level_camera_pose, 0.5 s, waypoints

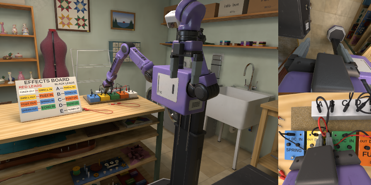R -314 462 1734, -37 82 44, 77 0 64, 13. L 159 111 633, 0 100 0, -50 0 86, 94. Base. Camera 1413, 1 26 97, 100 -3 0
R422616683463582544577500564013 L540528408500600500450500586094 B500500500

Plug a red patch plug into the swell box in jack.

R421617684469583547584500555000 L539527409500600500450500586094
